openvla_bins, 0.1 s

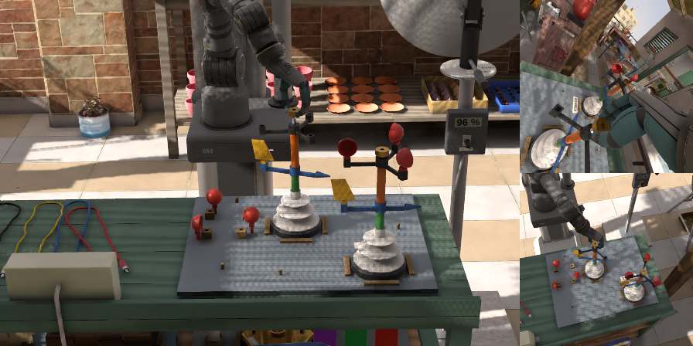R 76 -138 1891, 3 89 45, 75 28 -60, 21, tips 13 21 105, 18 54 105, 4 54 105. Base. Camera 1891, -3 -89 -45

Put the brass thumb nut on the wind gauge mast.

128 130 129 128 128 128 18 128 128 128 128 128 128 128 128 128 128 128 128
